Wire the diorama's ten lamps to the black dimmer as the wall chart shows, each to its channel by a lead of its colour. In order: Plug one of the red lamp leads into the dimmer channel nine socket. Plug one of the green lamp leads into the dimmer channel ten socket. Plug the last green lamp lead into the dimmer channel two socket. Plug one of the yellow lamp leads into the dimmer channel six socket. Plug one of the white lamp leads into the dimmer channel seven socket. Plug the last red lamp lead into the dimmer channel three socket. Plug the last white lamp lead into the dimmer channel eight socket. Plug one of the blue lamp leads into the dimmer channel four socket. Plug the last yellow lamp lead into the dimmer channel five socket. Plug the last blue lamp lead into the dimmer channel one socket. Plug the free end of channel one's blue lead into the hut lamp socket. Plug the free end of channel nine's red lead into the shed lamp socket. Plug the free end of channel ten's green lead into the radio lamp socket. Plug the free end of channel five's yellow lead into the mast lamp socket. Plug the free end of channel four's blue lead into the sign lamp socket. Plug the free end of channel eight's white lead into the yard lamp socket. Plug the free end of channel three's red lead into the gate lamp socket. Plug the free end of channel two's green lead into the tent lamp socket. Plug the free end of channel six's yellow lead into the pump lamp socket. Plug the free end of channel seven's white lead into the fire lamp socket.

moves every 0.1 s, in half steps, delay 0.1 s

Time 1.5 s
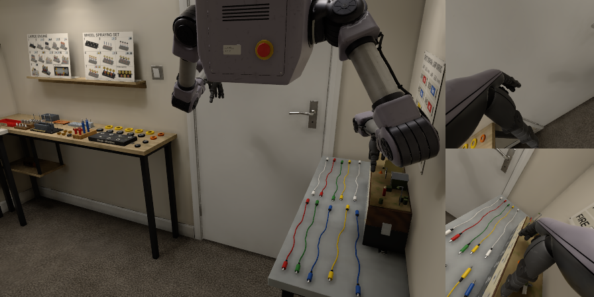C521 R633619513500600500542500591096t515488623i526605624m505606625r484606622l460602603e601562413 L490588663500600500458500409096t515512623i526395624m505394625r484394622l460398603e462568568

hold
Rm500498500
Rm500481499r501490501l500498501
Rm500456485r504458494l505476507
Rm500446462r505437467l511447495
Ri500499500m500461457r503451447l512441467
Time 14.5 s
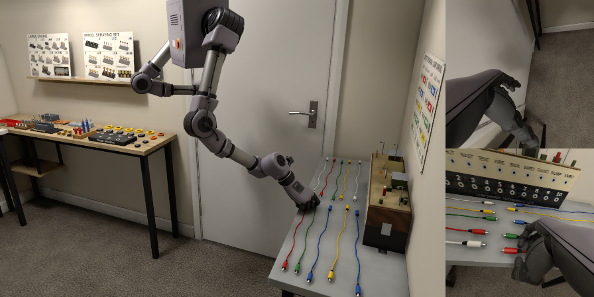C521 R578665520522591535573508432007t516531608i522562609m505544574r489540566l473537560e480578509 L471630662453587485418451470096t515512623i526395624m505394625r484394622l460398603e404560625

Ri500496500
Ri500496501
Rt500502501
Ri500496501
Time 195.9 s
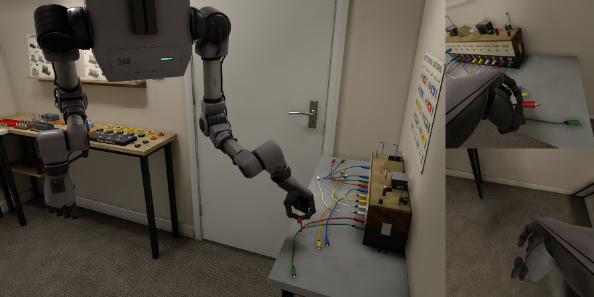C521 R383630461478587543536549421010t515529608i522564610m505543574r489540566l473538559e364560535 L558639460493593463405482473000t515462608i521447609m505455563r488457556l472460551e491586539

L569468590511440511500
L568480592511440511500
L567490589511440511500
L569496590511440511500
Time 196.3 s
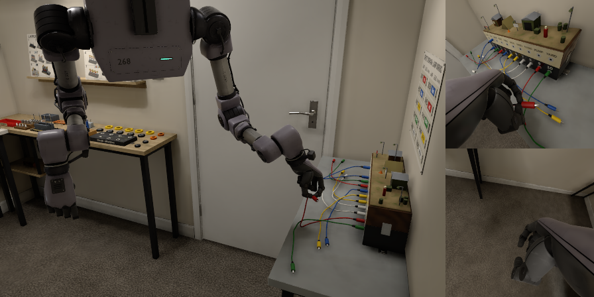C521 R383630461478587543536549421010t515529608i522564610m505543574r489540566l473538559e364560535 L574633482502595469432478430000t514461607i521447610m505455563r488457556l472460551e513580550

L569498588511440511500
L570500586511440511500
L569500584509442510500
L566504570508444507500
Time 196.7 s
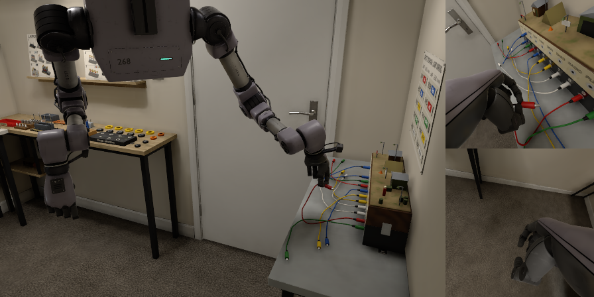C521 R383630461478587543536549420010t515529608i522564610m505543574r489540566l473538559e364560535 L587633499506597476465479409000t514461607i521447610m505455563r488457556l472460551e529572555

L561512549506448507500
L549518518504456506500
L535520498503468503500
L515514493502484501500
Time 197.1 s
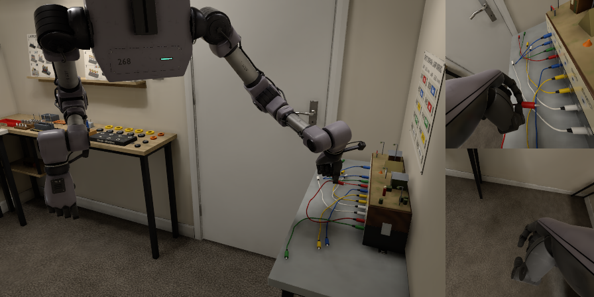C521 R383630461477587543536549420010t515529608i522564610m505543574r489540566l473538559e364560535 L600637507509598482502482402000t514461607i521447610m505455563r488457556l472460551e542567549

hold
L500500500t502493497i499508495
Lt502496499i500505497
Lt502497499i500504497
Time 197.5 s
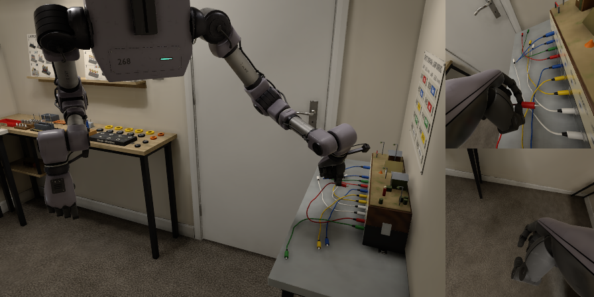C521 R383630461477587543536549420010t515529608i522564610m505543574r489540566l473538559e364560535 L600637506510598483504482402000t514461608i521447610m505455563r488457556l472460551e541568547

Lm500500501r500501501l500500501
hold
hold
L521508491500490494500
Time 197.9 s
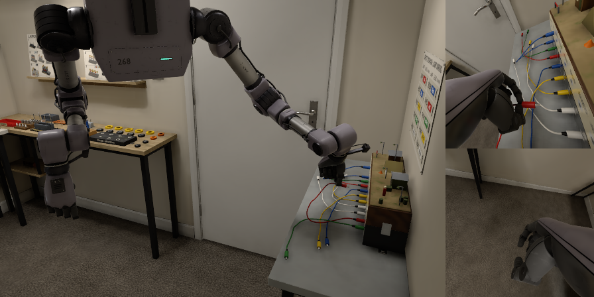C521 R383630461477587543536549420010t515529608i522564610m505543574r489540566l473538559e364560535 L600637506510598483504482402000t514462608i521447610m505455564r488458556l472460552e541568547

L542514480500482489500
L549514472498486493500t502496498i500505497
L545510478t502495498i500506497
L536506484t502494497i500507496
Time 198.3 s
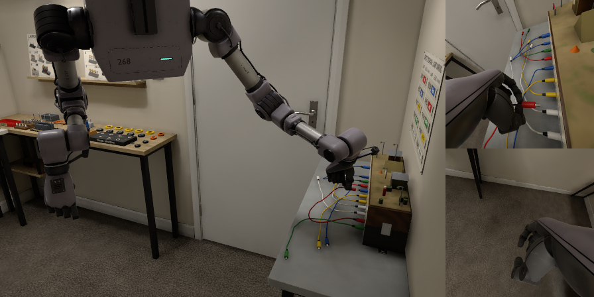C521 R383630461477587543536549420010t515529608i522564610m505543574r489540566l473538559e364560535 L610640502516597484512482402000t515462608i521447610m505455564r488458557l472460552e543570534

L524502488t502493497i499508495m500500499r500499499l500500499
L516500491t502494497i500507496
L512498496t502496499i500504498
L510498497m500500501r500500501
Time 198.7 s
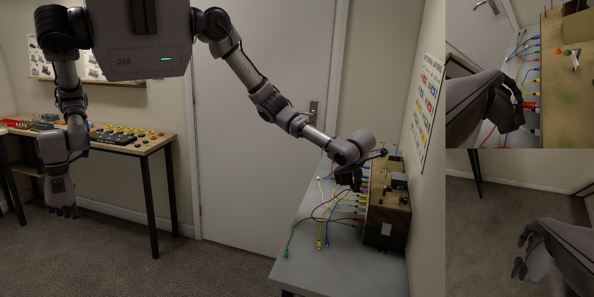C521 R383630461477587543536549420010t515529608i522564610m505543574r489540566l473538559e364560535 L614640500516597484512482402000t514462608i521447610m505455563r488457556l472460551e544570529

L510498495l500500501
L509498493r500501501
L508498495501500498500t502495498i500506496
L510496495i500507496
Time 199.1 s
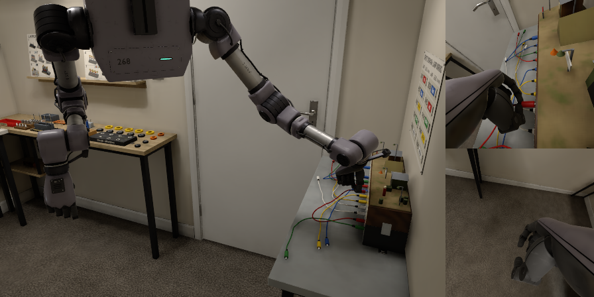C521 R383630461477587543536549421010t515529608i522564610m505543574r489540566l473538559e364560535 L615640499516597484512482402000t514461608i521446611m505455564r488458557l472460552e545569527

Lt502494497i499508495m500500499r500500499
Li499509495l500500499
Lt503493497i499510494r500499499
L506496496t503492496i499511493
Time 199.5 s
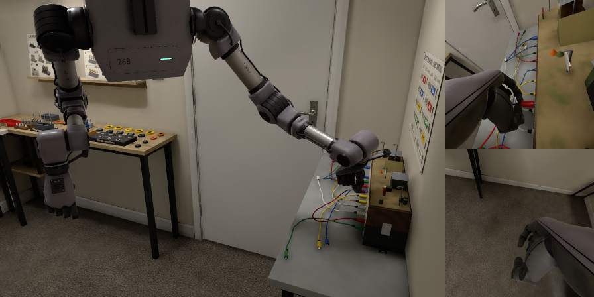C521 R383630461477587543536549421010t515529608i522564610m505543574r489540566l473538559e364560535 L615640499516597484512482402000t513460608i521446611m505455563r488458556l472460551e545569526

L497498501
L490500505
L490500505
L495498502t503495498i499507496
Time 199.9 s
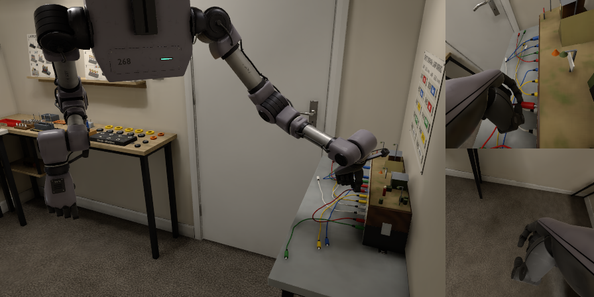C521 R383630461477587543536549420010t515529608i522564610m505543574r489540566l473538559e364560535 L614640500517597484512482402000t513460608i521447610m505455563r488457556l472460551e544570528

L507496498t503497499i500505497
L512496496r500500501
L511498493m500500501r500501501l500500501
L509498493
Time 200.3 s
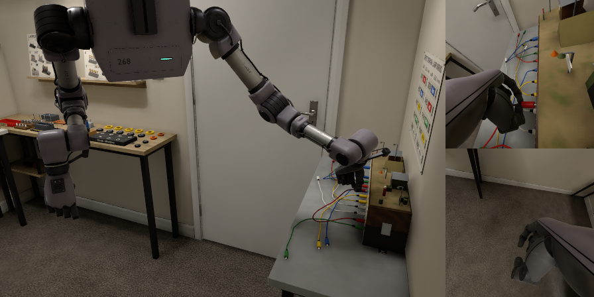C521 R383630461477587543536549420010t515529608i522564610m505543574r489540566l473538559e364560535 L615640499516597484512482402000t514461608i521447610m505455563r488457556l472460551e545569528

L508496495500500500500t502495498i499506496
Lt503494497i500508495
Lt503494497m500500499r500499499l500500499
Lt503493497i499510494
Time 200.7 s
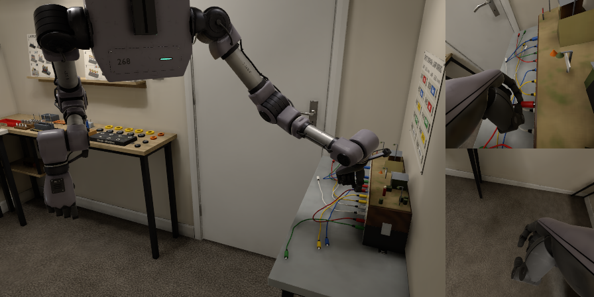C521 R383630461477587543536549421010t515529608i522564610m505543574r489540566l473538559e364560535 L615640499516598484513482402000t513460608i521446610m505455564r488457556l472460551e545569527

Lt503492496i499511493
L508500495
L508502495
L512500492
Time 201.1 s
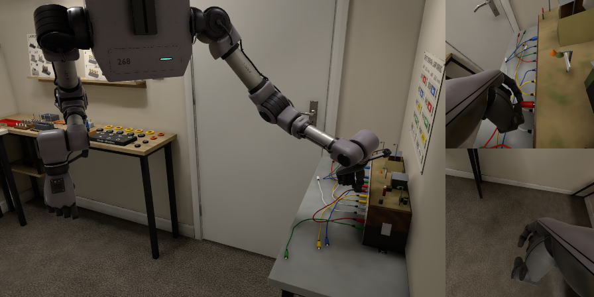C521 R383630462477587543536549421010t515529608i522564610m505543574r489540566l473538559e364560535 L615641499516598485513482402000t513460607i521446610m505455563r488457556l472460551e545569526

L514496490
L517492489
L519490488
L520488486
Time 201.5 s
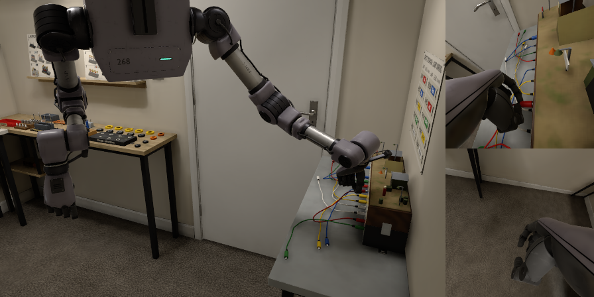C521 R382630462477587543536549421010t515529608i522564610m505543574r489540566l473538559e364560535 L616641499515598485513483402000t512459607i521446610m505455563r488457556l472460551e545569524

L521488484
L523488485
L523488483
L523484483
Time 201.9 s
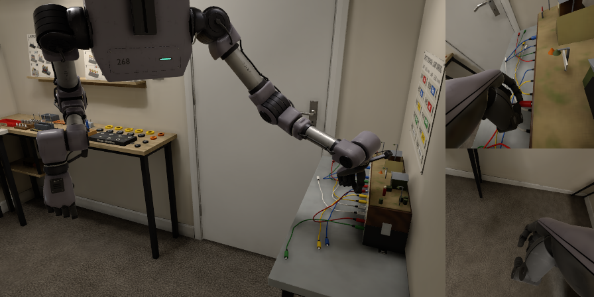C521 R382630462477587543536549421010t515529608i522564610m505543574r489540566l473538559e364560535 L616641499515598485513483402000t512458607i522445611m505455563r488457556l472460551e546569524

L523482485
hold
hold
hold
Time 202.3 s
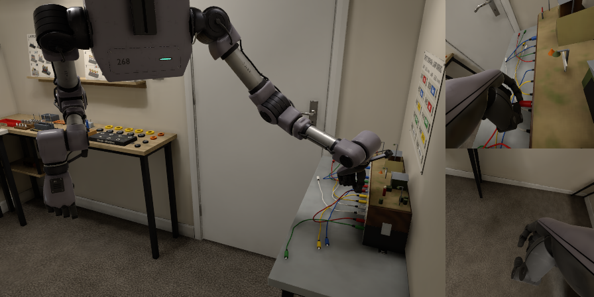C521 R382630462477587543536549421010t515529608i522564610m505543574r489540566l473538559e364560535 L616641499515598485514483402000t512457607i522444611m505455563r488457556l472460551e546569524

L520484482
L519482479
L520486482
L521490484
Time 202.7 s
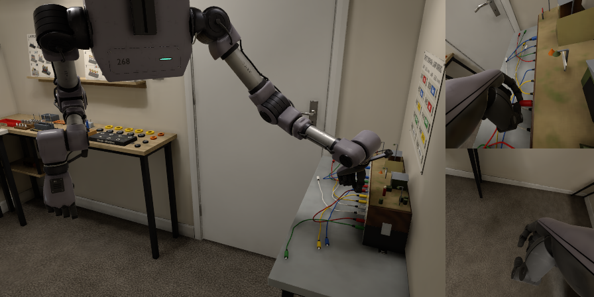C521 R382630462477587543536549421010t515529608i522564610m505543574r489540566l473538559e364560535 L615640498515598485514483402000t512458607i522444611m505455563r488457556l472460551e546569524

L522492487
hold
L523488490
L523486490
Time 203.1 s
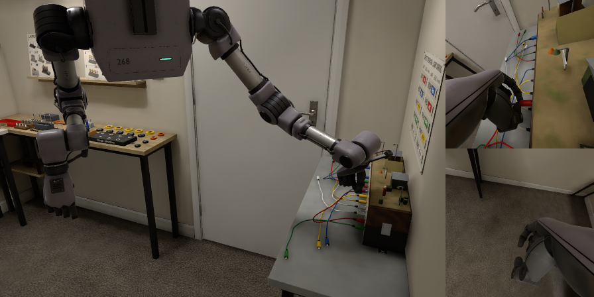C521 R382630462477587543536549421010t515529608i522564610m505543574r489540566l473538559e364560535 L616641499515598485514483402000t512458607i522444611m505455563r488457556l472460551e546569523

L523484490
L522482487
hold
L521484484
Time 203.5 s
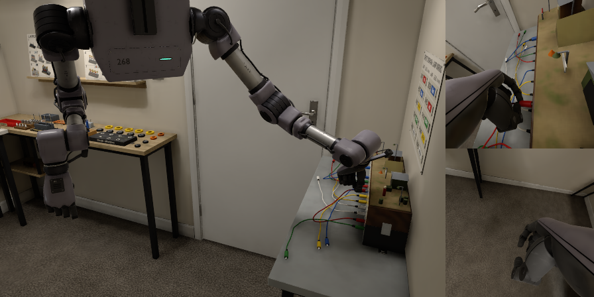C521 R382630462477587543536549421010t515529608i522564610m505543574r489540566l473538559e364560535 L616640499515598485514483402000t512457607i522444611m505455563r488457556l472460551e546569524

L519488484
L519490484
L521492484
L521490484
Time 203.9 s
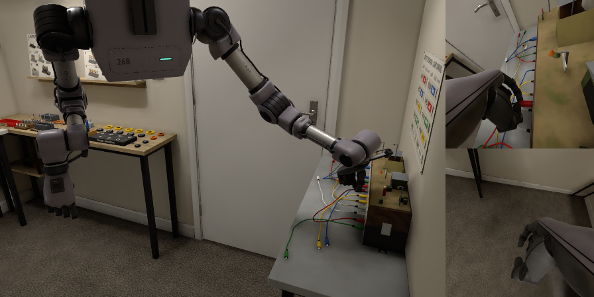C521 R382630462477587543536549421010t515529608i522564610m505543574r489540566l473538559e364560535 L616640499515598485514483402000t512457607i522444611m505455563r488457556l472460551e546569524

hold
hold
L517490483
L516494480
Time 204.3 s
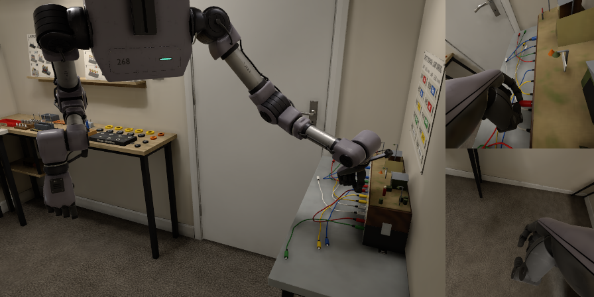C521 R382630462477587543536549421010t515529608i522564610m505543574r489540566l473538559e364560535 L616640499515598485514483402000t512457607i522444611m505455563r488457556l472460551e546569524

L519494484
L522492491
L522488498
L519486501
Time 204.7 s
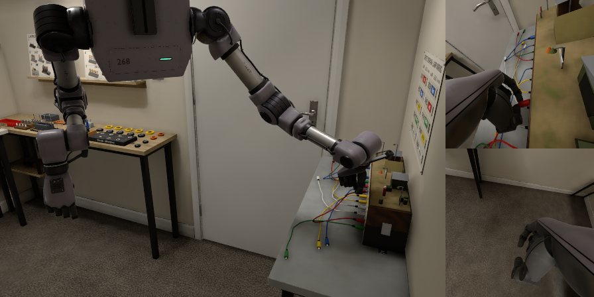C521 R382630461477587543536549420010t515529608i522564610m505543574r489540566l473538559e364560535 L616641498515598484513482402000t510459607i522445611m505455563r488457556l472460551e546569523

L518484498
L517482494
L516484491
L514486486
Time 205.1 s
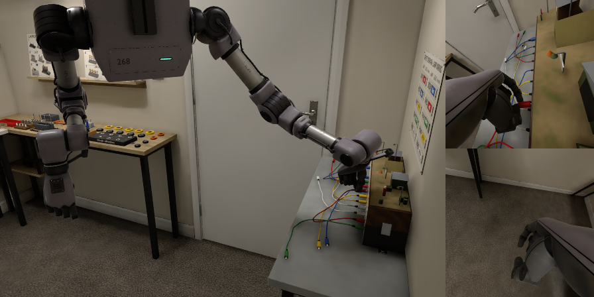C521 R382630462477587543536549421010t515529608i522564610m505543574r489540566l473538559e364560535 L616639498515598485513483402000t509459607i522445611m505455563r488457556l472460551e546569524

L514490486
L514494486
L515496493
L516496497
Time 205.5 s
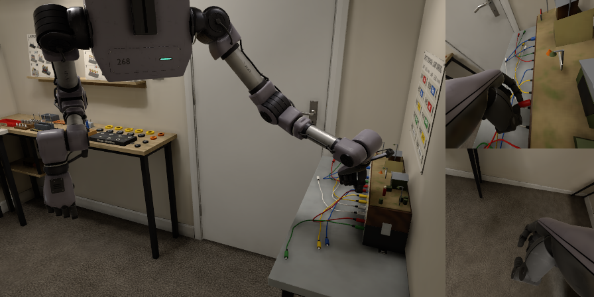C521 R382630462477587543536549421010t515529608i522564610m505543574r489540566l473538559e364560535 L616639497515598485513483402000t510460607i522445611m505455563r488457556l472460551e546569523

L518494498
hold
hold
L504496500
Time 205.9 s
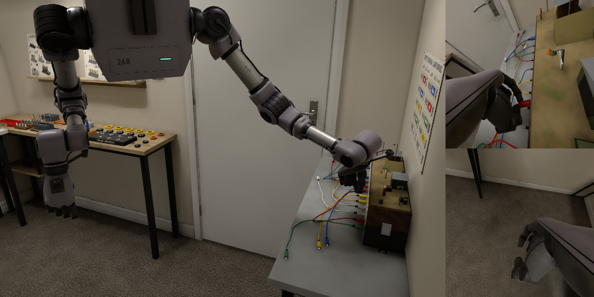C521 R382630461477587543536549421010t515529608i522564610m505543574r489540566l473538559e364560535 L616640497515598485513483402000t509460607i522445611m505455563r488457556l472460551e546569523

L495498502
L482500508500500500500
L470500512
L456496520t504494497i499508496
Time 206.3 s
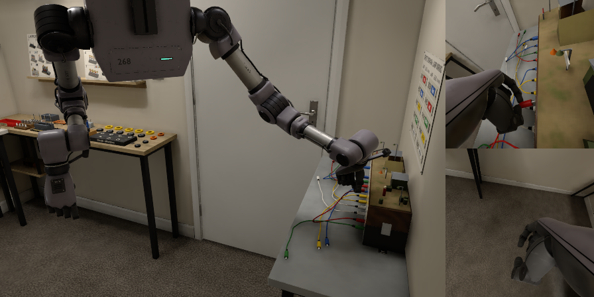C521 R383630461477587543536549420010t515529608i522564610m505543574r489540566l473538559e364560535 L613640498516597484513482402000t511461608i521446610m505455563r488457556l472460551e544570527

L450488524t504496498i500505497
L450486524t504495498
L458490520t504493497i500506496
L477494510t503492496i499507496
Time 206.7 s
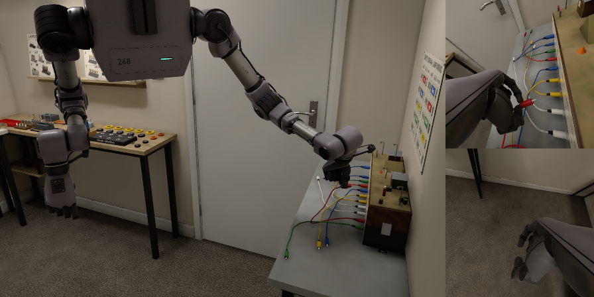C521 R383630461477587543536549421010t515529608i522564610m505543574r489540566l473538559e364560535 L602637504516597484513482402000t512462608i521446610m505455563r488457556l472460551e541570542

Lt503493497
Lt503494497i500505497
L500500500
Lm500500501r500501501l500500501
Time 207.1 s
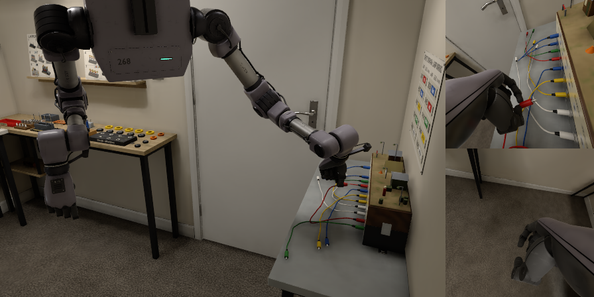C521 R383630461477587543536549421010t515529608i522564610m505543574r489540566l473538559e364560535 L601637504516597484513482402000t512462608i521446610m505455563r488457556l472460551e541569544

hold
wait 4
L509502499500512506500
L518504498498524512500
L522504498497530514500
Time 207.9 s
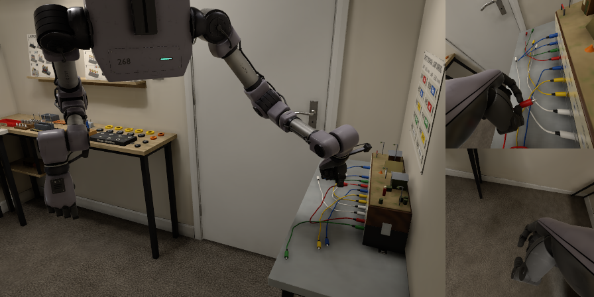C521 R383630461477587543536549421010t515529608i522564610m505543574r489540566l473538559e364560535 L602637504513598484510482402000t512462608i521446611m505455564r488458557l472460552e541569543

L520504497497530514500
L520504497497530514500
L523504496498528512500
L531506490499518508500
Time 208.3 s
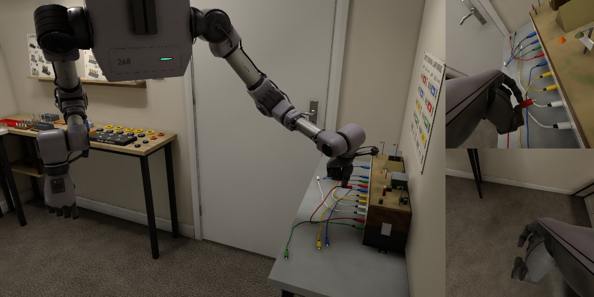C521 R383630461477587543536549420010t515529608i522564610m505543574r489540566l473538559e364560535 L607638503497598480487480403000t512462608i521446611m505455564r488458557l472460552e545567541

L536510484
L534506483
L524502488t502493497i499506497
L515500493t503494497i500505497m500500499
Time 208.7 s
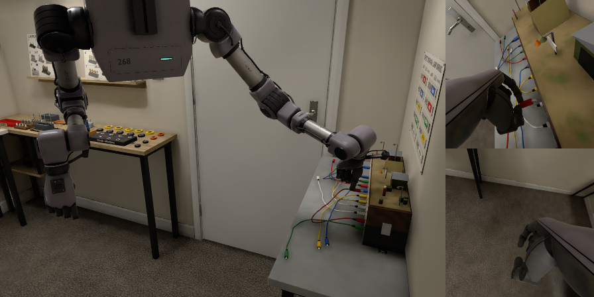C521 R383630461477587543536549420010t515529608i522564610m505543574r489540566l473538559e364560535 L613640500493598480483479404000t512462608i521446611m505455564r488458557l472460552e547568532

L511500493t503495498
L510500495m500501500
L508500495
L508498495m500500501
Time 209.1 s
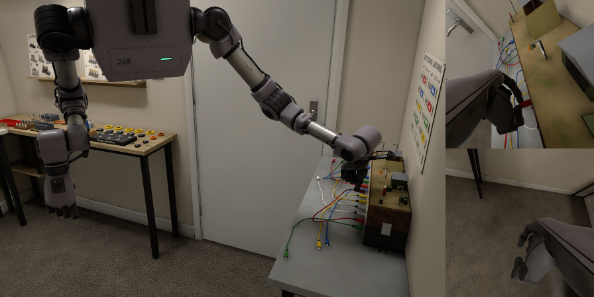C521 R383630461477587543536549420010t515529608i522564610m505543574r489540566l473538559e364560535 L616640499494598480483479404000t512462608i521446611m505456563r488458557l472460552e547567528

L510496495t503493497i500506497
Lm500499500
Lt503492496i499507496m500500499r500499499
Lt504491495i500509495l500500499
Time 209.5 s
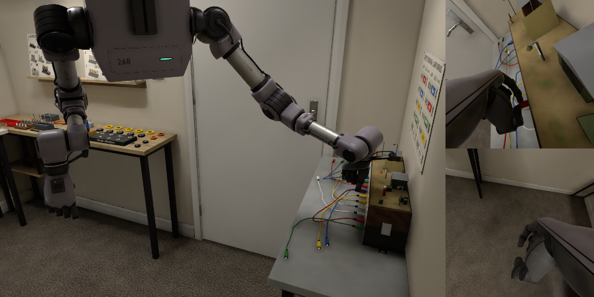C521 R383630461477587543536549421010t515529608i522564610m505543574r489540566l473538559e364560535 L616640499494598480483479404000t511462608i521446611m505455564r488458557l472460552e548567527

Lt504490495m500500499
L506496496i499510494
L509496493
L512496490
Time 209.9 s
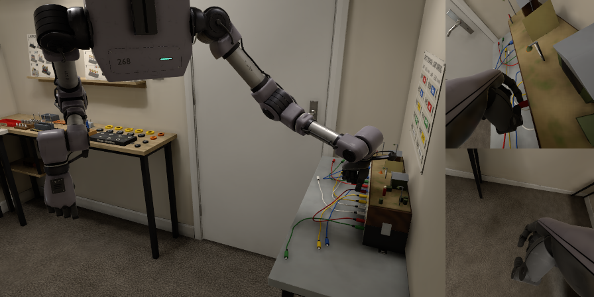C521 R383630461477587543536549421010t515529608i522564610m505543574r489540566l473538559e364560535 L617640499494598480483479404000t510461608i521446611m505455563r488457556l472460551e548567527

L515496489
L515494489
L515492489
L516492487
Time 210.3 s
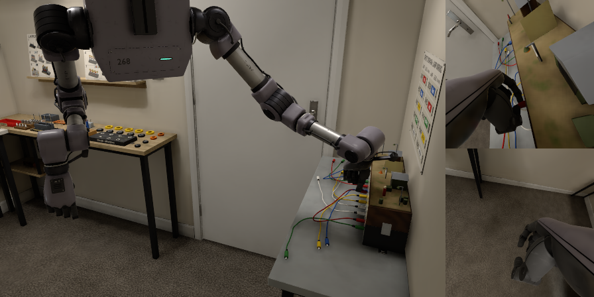C521 R382630462477587543536549421010t515529608i522564610m505543574r489540566l473538559e364560535 L617640498493598480484480404000t509460608i521446611m505455563r488457556l472460551e548567525

L516492487
L512492490
hold
L512490490
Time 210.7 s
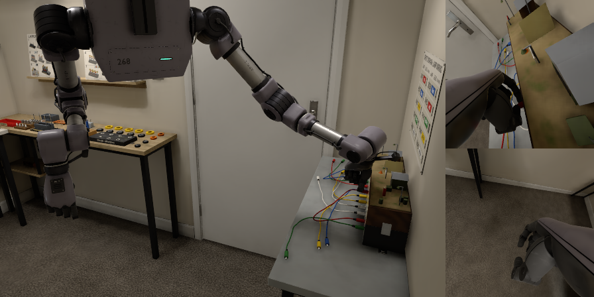C521 R383630462477587543536549421010t515529608i522564610m505543574r489540566l473538559e364560535 L618640498493598480484480403000t509460608i521446611m505455563r488457556l472460551e549567524

hold
hold
L504494495t504494497i499508496
L497500501500500500500t502498499i500503499
Lt499500500i500500499
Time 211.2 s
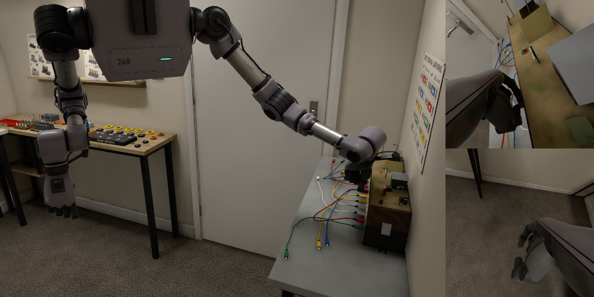C521 R383630462477587543536549421010t515529608i522564610m505543574r489540566l473538559e364560535 L618639498494598480483480404000t509460608i521446611m505455563r488457556l472460551e548567524

L497498501t499500500i500499500
L487480506500502500500t500501500
L472464513500508500500i500500499
L441462520500524500500t501504500i500497499m500501502r500501502l500501502
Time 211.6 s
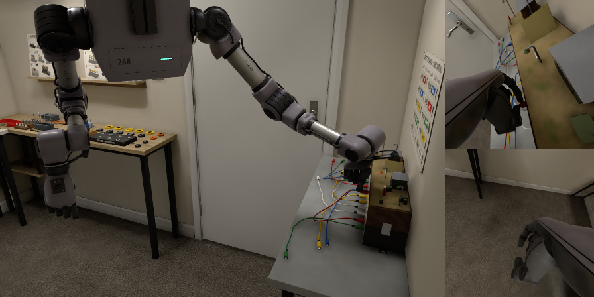C521 R383630461477587543536549420010t515529608i522564610m505543574r489540566l473538559e364560535 L617638498494598480483480404000t509461608i522444611m505455563r488457556l472460551e548567528

L412472518497538497500t504507500i501494499m500501506r500502506l500501504
L400490492493550491500t505509500i501492499r500503507l500501504
L406506460488554487500t504506500m500500506r500502506l500501505
L414514438485556484500t502503500m500500506r500501504l500501504
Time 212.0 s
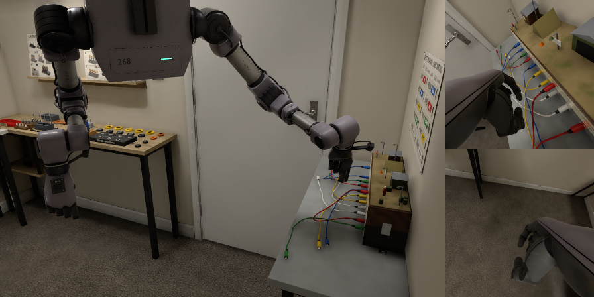C521 R383630462477587543536549421010t515529608i522564610m505543574r489540566l473538559e364560535 L599632499494598480454479414008t513469608i522437610m505456568r489460562l473461555e539567553

L423518432484556481500t501501500l500501504
L428518430484554481500r500500502
L425518427482554480500t501500500m500500501
L425520427482554480500
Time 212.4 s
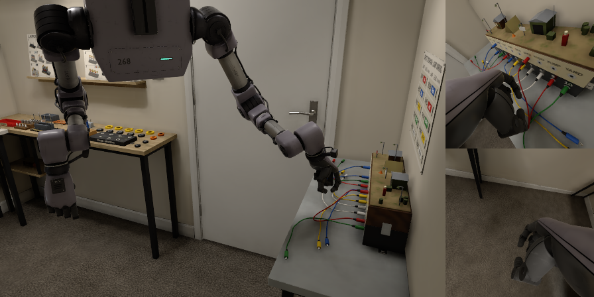C521 R383630461477587543536549421010t515529608i522564610m505543574r489540566l473538559e364560535 L585635486496596472424479438010t515471608i522436610m505456574r489460565l473462559e524575554

L423524426484554479500
L419534427486548482500
L412546426486540486500
L408558433491526490500i500501500
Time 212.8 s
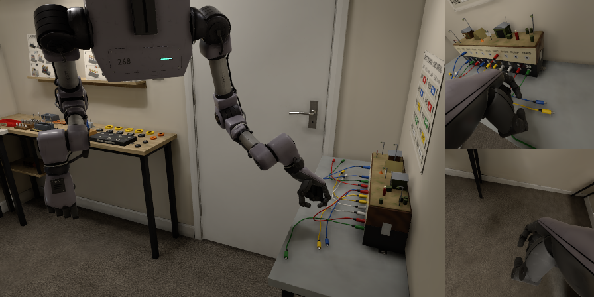C521 R383630461477587543536549421010t515529608i522564610m505543574r489540566l473538559e364560535 L568640470497593463405487473010t515471608i522435610m505456574r489460566l473462559e502582550

L416562445495512496500
L429556456
L453538472
L477520487
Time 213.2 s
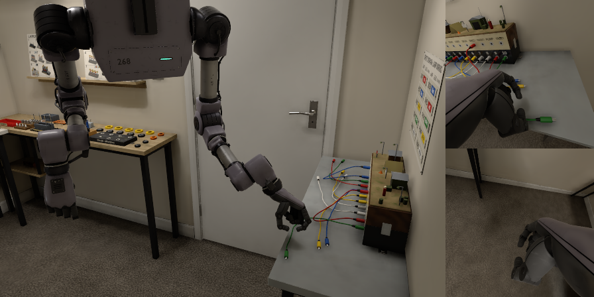C521 R383630461477587543536549420010t515529608i522564610m505543574r489540566l473538559e364560535 L549653457496592460402490486010t515471608i522436609m505456574r489460566l473462560e483585538

hold
L500500500
hold
hold
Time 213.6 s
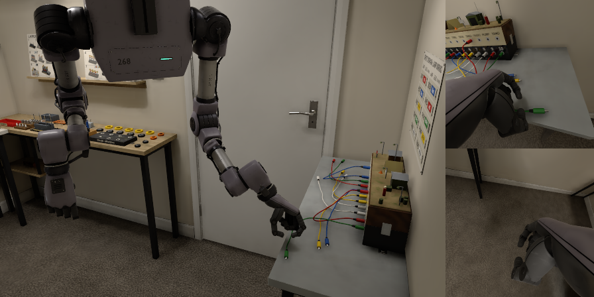C521 R383630461477587543536549420010t515529608i522564610m505543574r489540566l473538559e364560535 L547655456496591460402490486010t515471608i522436609m505456574r489460566l473462560e482585537

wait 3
L497516490500504500500
L497532480501506498500
L497540475499506497500
L495540479498506499500
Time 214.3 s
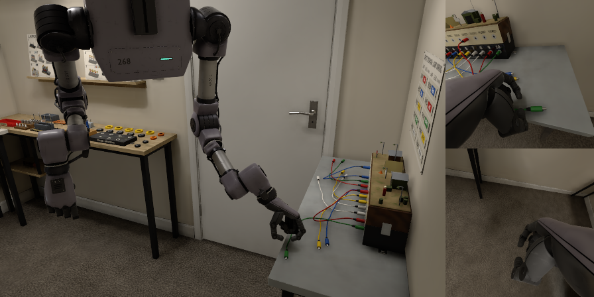C521 R383630461477587543536549420010t515529608i522564610m505543574r489540566l473538559e364560535 L547659453496591460401490489010t515471608i522436609m505456574r489460566l473462560e483586534

L495532490
L499522497
L502512501
hold
